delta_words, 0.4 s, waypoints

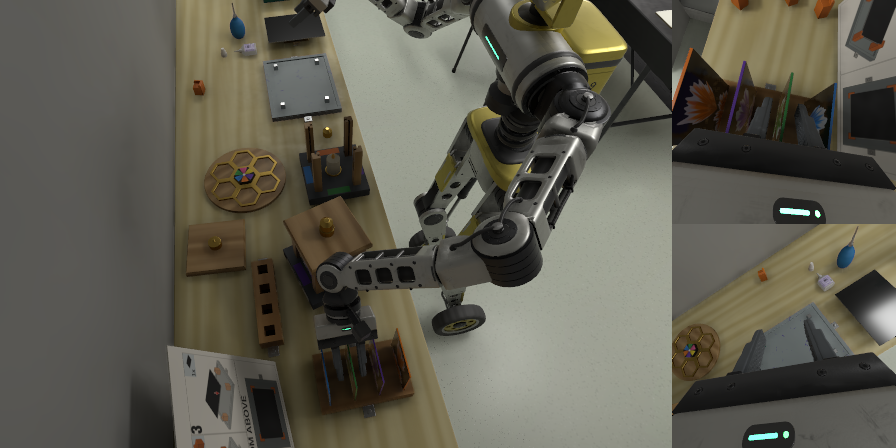R -115 716 1154, -70 71 13, 18 0 98, 54. L 23 863 217, 12 77 -63, -98 0 -19, 33. Base. Camera 972, -1 84 54, 100 1 0

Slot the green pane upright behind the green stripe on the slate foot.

R right 0 L right 0 close 33
